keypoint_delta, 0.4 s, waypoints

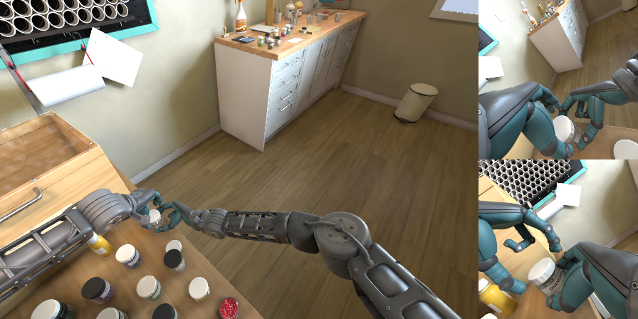R -278 644 336, -88 36 -32, -34 0 94, 40, tips 15 18 124, 24 73 125, 7 73 125, -10 43 56. L -277 588 335, -2 100 0, -7 0 -100, 68, tips 15 -6 124, 24 -88 125, 6 -89 125, -10 -40 66. Base. Camera 677, 0 71 70, 100 0 0

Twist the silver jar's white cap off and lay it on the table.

R502499514506503499510503469t505541486i498481495m498480493r500499500 L500499501453500516553500488t500501500i500500500m500499500r500500500 B500500500
